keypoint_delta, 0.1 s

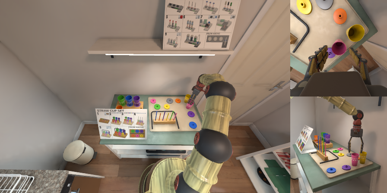R 487 778 642, 0 100 -1, 68 1 74, 80. Base. Camera 916, 0 75 67, 100 0 0

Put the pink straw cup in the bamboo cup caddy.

R499531501500501501500501501 B500500500
